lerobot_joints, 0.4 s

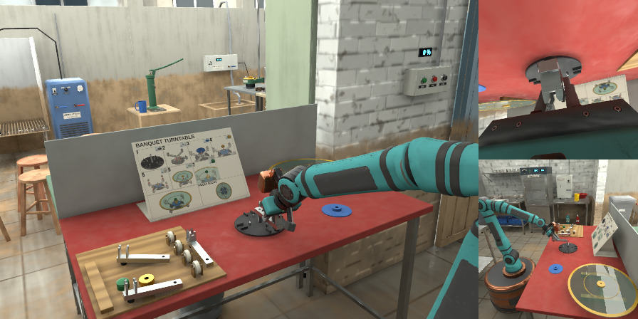R joints -15 -18 131 -14 24 19, 580 118 81, 68 8 -73, -11 99 0, 22. Camera -443 540 626, 91 -29 -30, -31 -95 -3
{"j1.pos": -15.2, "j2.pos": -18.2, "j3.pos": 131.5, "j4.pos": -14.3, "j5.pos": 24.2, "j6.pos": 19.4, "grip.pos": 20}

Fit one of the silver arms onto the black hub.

{"j1.pos": -9.0, "j2.pos": -18.5, "j3.pos": 135.3, "j4.pos": 5.3, "j5.pos": 19.4, "j6.pos": -7.4, "grip.pos": 8}
